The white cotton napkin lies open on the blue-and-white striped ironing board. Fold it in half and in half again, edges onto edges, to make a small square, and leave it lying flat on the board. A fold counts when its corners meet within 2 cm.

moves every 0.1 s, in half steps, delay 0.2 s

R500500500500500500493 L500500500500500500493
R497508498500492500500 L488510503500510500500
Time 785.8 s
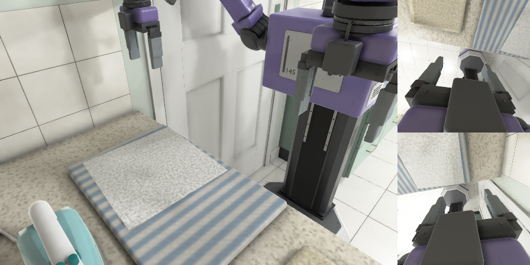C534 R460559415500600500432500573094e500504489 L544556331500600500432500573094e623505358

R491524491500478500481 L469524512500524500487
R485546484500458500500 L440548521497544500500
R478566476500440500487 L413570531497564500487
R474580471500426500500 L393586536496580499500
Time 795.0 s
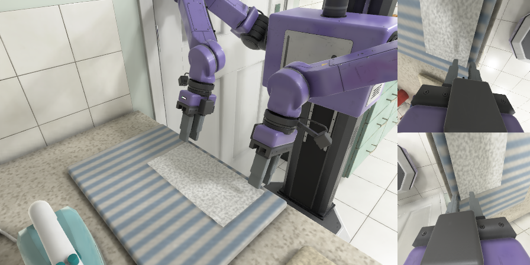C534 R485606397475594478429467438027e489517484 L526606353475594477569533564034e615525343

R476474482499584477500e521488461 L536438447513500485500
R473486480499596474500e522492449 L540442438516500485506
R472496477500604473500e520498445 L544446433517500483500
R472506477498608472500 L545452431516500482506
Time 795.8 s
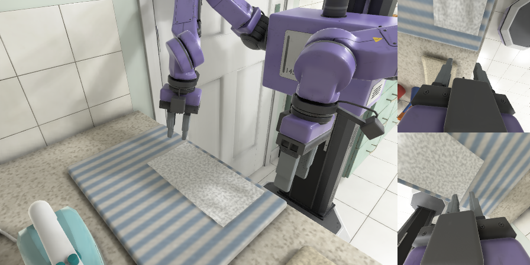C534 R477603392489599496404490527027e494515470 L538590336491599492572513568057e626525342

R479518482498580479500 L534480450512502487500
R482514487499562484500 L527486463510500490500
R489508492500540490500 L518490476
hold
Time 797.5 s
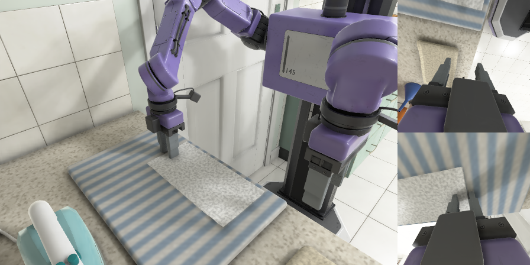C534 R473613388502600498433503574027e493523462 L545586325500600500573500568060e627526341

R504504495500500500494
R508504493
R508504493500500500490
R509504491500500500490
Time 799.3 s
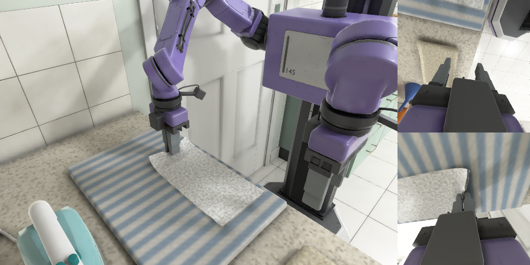C534 R476606384500600500433500574007e497520460 L545586325500600500573500568060e627526341

R561416436497498498500e536490467
R571430426495498496500e534500460
R580452417493498492500
R585472411490498490500
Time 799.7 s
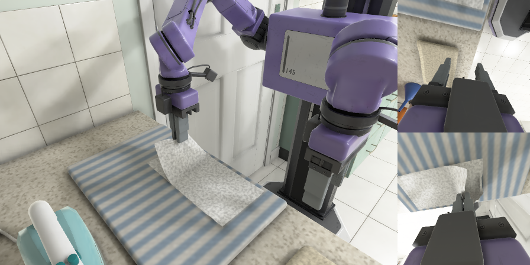C534 R485592376501600499432501574007e503517456 L545586325500600500573500568060e627526341

R586498409487498488500
R586520409487496488500
R581544416485496487500
R575560421485496487500
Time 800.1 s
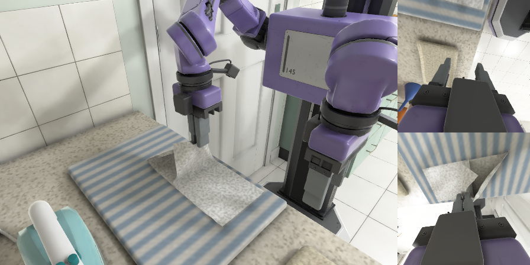C534 R498589362506600494432509572007e508521447 L545586325500600500573500568060e627526341

R566576429485498489500
R558584438487498491500
R545584451
R534574463
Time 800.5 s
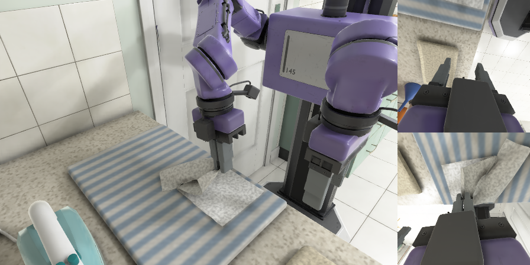C534 R509599350513598487431518570007e511529439 L545586325500600500573500568060e627526341

R521552478496500499495
hold
hold
R500504500500500500500
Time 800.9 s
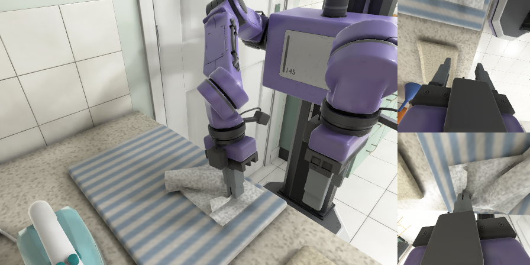C534 R513609346514598485431521570002e513535435 L545586325500600500573500568060e627526341

hold
hold
R500500500
hold
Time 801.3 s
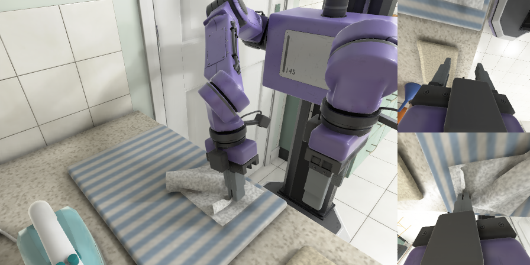C534 R513610346514598485431521570002e513535435 L545586325500600500573500568060e627526341

hold
R501502498500500500514
R504502495500500500526
R506500495
R506492495
R505482496
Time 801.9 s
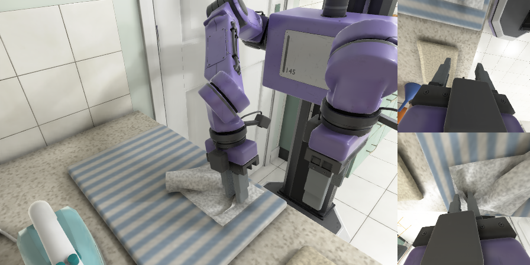C534 R513610345514598485431521570028e514536435 L545586325500600500573500568060e627526341

R501468498500500500508
R495444506e492480514
R484420518500500500510e487462525
R467400535
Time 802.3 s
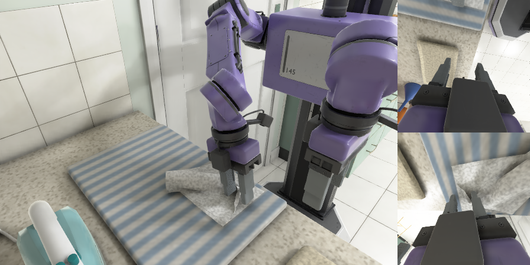C534 R514607345514598485431521570036e514535435 L545586325500600500573500568060e627526341

R449390557500500500510
R431396574
R422410587500500500506
R423432585
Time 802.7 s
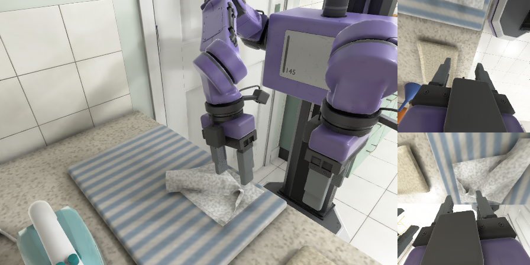C534 R509592350514598485431521570056e510525443 L545586325500600500573500568060e627526341

R434454573
R456476550
R476490527
R492496511
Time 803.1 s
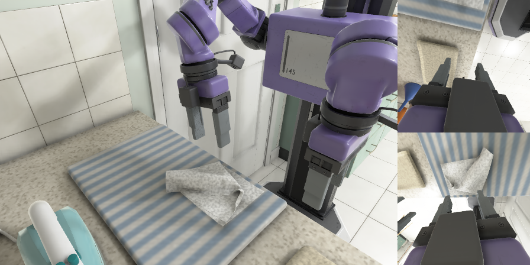C534 R498582362514598484432521570062e504517454 L545586325500600500573500568060e627526341

hold
hold
hold
R484502525503500502500 L483506513500512500495
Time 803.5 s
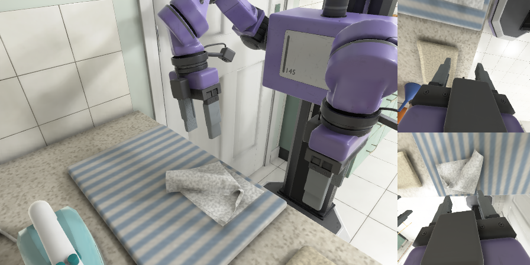C534 R496581364514598485431521570062e504517455 L545586325500600500573500568060e627526341

R465502551508500506500e482488534 L465516524500526500486
R447504580510502510500 L438528544500546500500
R435504596513502512500 L419536557500560500491
R432504604513502512500 L408542569500570500500e413524504
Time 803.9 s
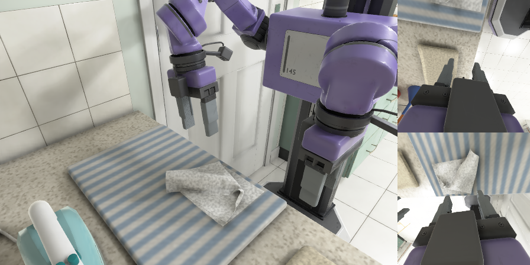C534 R492581370511599487431517570062e502515459 L541588328500600500580500560046e624527341

R433504605516502512500 L404544571500574500490e406530506
R437504600516502512500 L403544573500576500500e406536511
R443502592515502511500 L401544571499574502500
R452502576510502510500 L405542569500570503500
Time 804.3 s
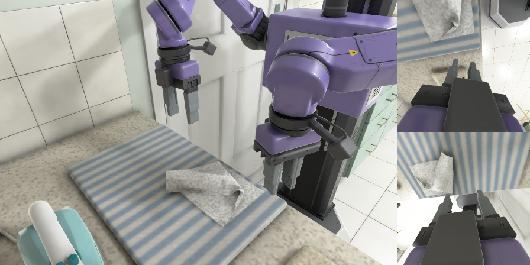C534 R482582386505600494431507572062e499511469 L527594338501600500596499527027e610531342

R463502557510502507500 L414540564500564503500
R477500535 L431532551500554503500
R490500517 L449524537499540502500
L467514521499526502500
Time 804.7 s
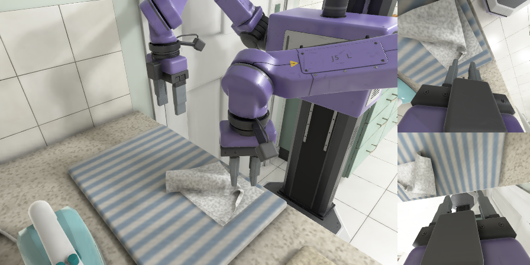C534 R475582396501600499432501573062e499509475 L513600348501600500600499492027e596536345

L483506513
hold
hold
L500500500
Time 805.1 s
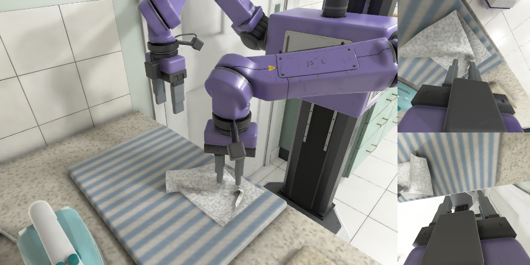C534 R475582397500600500432500573062e499509475 L509602351500600500598500480027e592537347

hold
L498504499500496500497
L491518506500484500500
L483536510500470500500
L483546510500472500500e478522506
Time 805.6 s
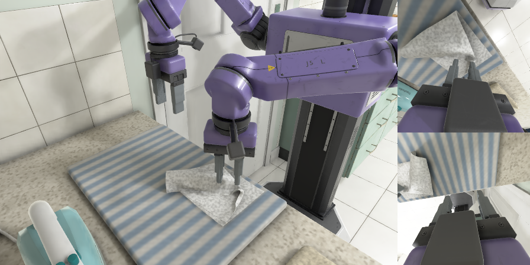C534 R475582397500600500432500573062e499509475 L509603351500600500598500482024e592538347

L488548506
L495540504
L500532500
L500522500
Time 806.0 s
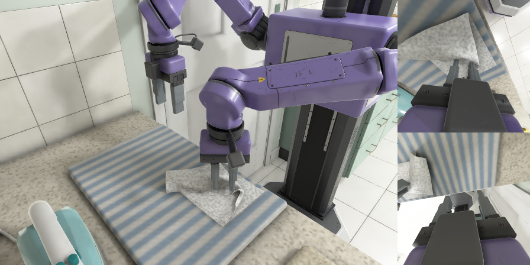C534 R475582397500600500432500573062e499509475 L507610352500600500600500494024e589541348

L500518500
L500510500
hold
hold
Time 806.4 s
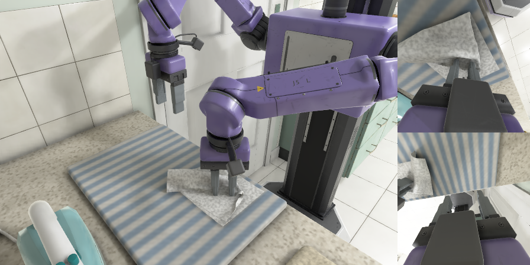C534 R475582397500600500432500573062e499509475 L507613352500600500600500494024e589542348

L500504500500500500493
hold
L500502500500500500496
hold
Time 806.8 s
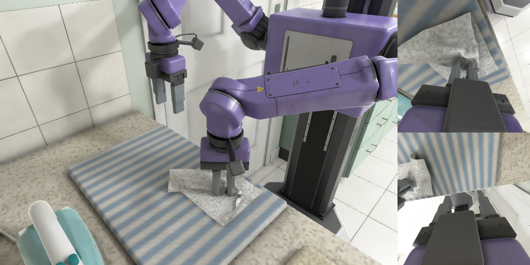C534 R475582397500600500432500573062e499509475 L507613352500600500600500494018e589542348

L500504500501500498495
hold
L500502500500500500497
L500504500
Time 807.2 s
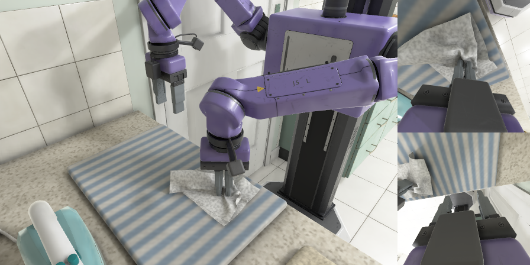C534 R475582397500600500432500573062e499509475 L507613352500600500600500494009e589542348

hold
hold
L500502500
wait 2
L500504500501500498509
L500504500500500500521
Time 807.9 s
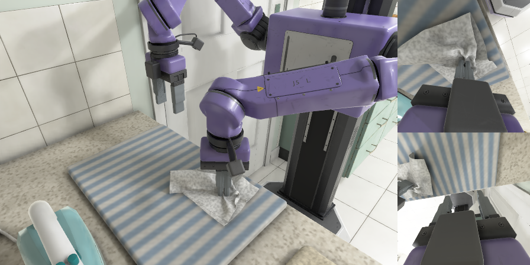C534 R475582397500600500432500573062e499509475 L507613352500600500600500494003e589542348

hold
L500502500500500500503
L500496500
L500486500
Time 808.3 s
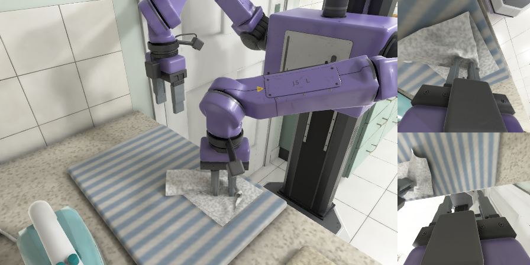C534 R475582397500600500432500573062e499509475 L507613352500600500600500494026e589542348

L498464499
L497444498500496500500
L484434498503476502500
L472436502505454504500e485474521
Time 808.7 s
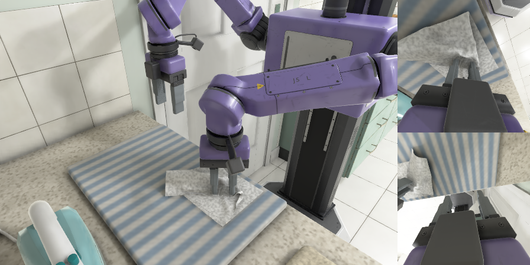C534 R475582397500600500432500573062e499509475 L506609352500600500600500495026e589540348

L463452503506438505500e478482524
L460468503505434506500e474488523
L460480503505434506500e474492523
L460486503505434506500e475494524
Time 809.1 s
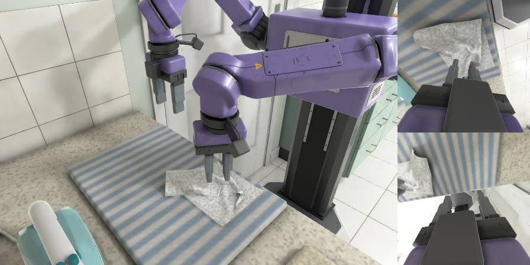C534 R475582397500600500432500573062e499509475 L502600352498600502598502521026e586537351

L460490503505432506500e475494524
L458492504505432506500e474498526
L458494504505430506500
L456496505505430506500
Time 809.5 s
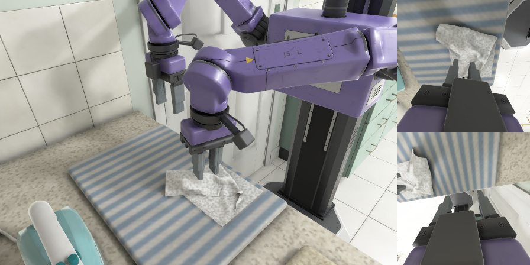C534 R475582397500600500432500573062e499509475 L496599353494600503584504554026e583536355

L458498504505430506500
L458500504505430506500
L460500503505430506500
L458502504505430506500
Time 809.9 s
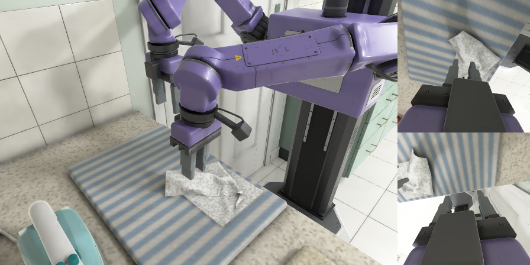C534 R475582397500600500432500573062e499509475 L489598353489599503558504581026e578536360

L453504503505420506500
L446508506507410508500
L448508507507414508500
L456508505505428506500
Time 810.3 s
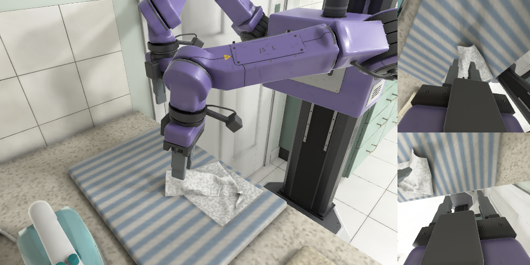C534 R475582397500600500432500573062e499509475 L482599354485599501521502598026e573537365

L472504504504454505500
hold
L494500501500490503500
hold
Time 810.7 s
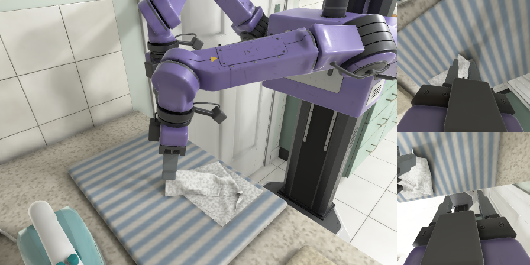C534 R475582397500600500432500573062e499509475 L477600355483598498489500599026e569540371

hold
hold
L502504494500470500500e501500498
L504510488500438500500
L505514486500412500500
